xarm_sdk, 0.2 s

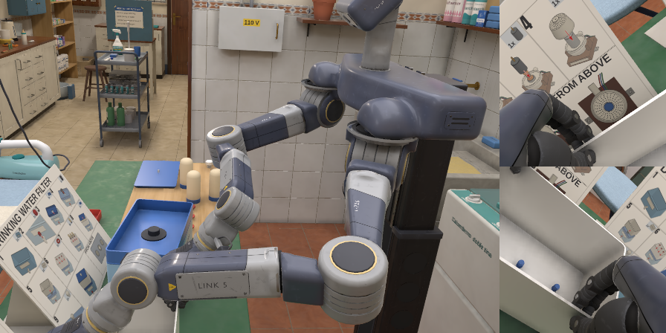R 456 220 138, -1 0 -100, 100 -1 -1, 0, tips 15 41 124, 23 54 125, 6 54 125, -10 41 57, -21 41 52. L 615 408 138, 0 0 -100, -100 1 0, 0, tips 15 -41 124, 23 -53 126, 6 -53 125, -10 -42 57, -21 -41 52. Base. Camera 418 972 740, -11 -92 -37, -99 10 6
right.set_servo_cartesian([455.9, 220.5, 137.7, -179.6, -0.1, 89.4])
right.set_gripper_position(0)
right.move_thumb(14.5, 41.0, 124.3)
right.move_index(22.7, 53.8, 125.3)
right.move_middle(6.3, 53.9, 124.7)
right.move_ring(-10.2, 41.4, 56.8)
right.move_little(-21.5, 41.2, 51.6)
left.set_servo_cartesian([615.3, 407.7, 138.3, -179.8, 0.2, -90.7])
left.set_gripper_position(0)
left.move_thumb(14.5, -40.7, 124.0)
left.move_index(23.3, -53.4, 125.5)
left.move_middle(6.1, -53.5, 125.4)
left.move_ring(-10.0, -41.8, 56.9)
left.move_little(-21.5, -41.1, 51.9)
base.move(0.0, 0.0, 0.0)

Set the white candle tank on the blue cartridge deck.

right.set_servo_cartesian([456.3, 220.5, 139.1, -179.6, -0.2, 89.4])
right.move_thumb(17.2, 61.0, 116.2)
right.move_index(21.1, 45.0, 121.8)
right.move_middle(5.5, 45.3, 120.2)
right.move_ring(-10.1, 42.3, 55.8)
right.move_little(-21.4, 42.1, 50.7)
left.set_servo_cartesian([614.9, 406.1, 140.4, -179.8, 0.1, -90.7])
left.move_thumb(16.9, -59.6, 116.5)
left.move_index(21.9, -44.3, 121.8)
left.move_middle(6.0, -44.4, 120.8)
left.move_ring(-10.1, -43.0, 55.8)
left.move_little(-21.6, -42.3, 50.8)
base.move(0.0, 0.1, 0.0)
